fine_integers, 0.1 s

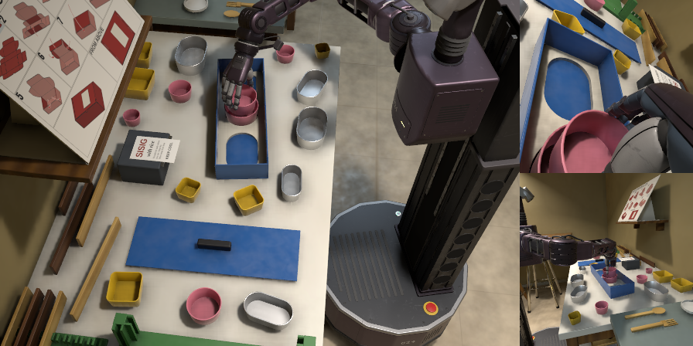R 475 -227 86, -1 9 -100, 59 80 6, 81, tips 13 -8 104, 18 86 105, 3 85 105, -11 83 102, -23 78 90. Base. Camera 583 882 1196, -8 -60 -79, -99 14 0
47529,-22672,8583,-9638,-29447,-1201,8060,1270,-839,10391,1773,8628,10520,288,8532,10502,-1090,8261,10197,-2311,7837,9049,0,0,0

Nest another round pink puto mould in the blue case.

47489,-22636,7100,-9623,-29374,-1292,6626,1135,2100,10707,1682,7077,10771,399,7194,10473,-997,7839,10224,-2308,7839,9063,-7,18,-1
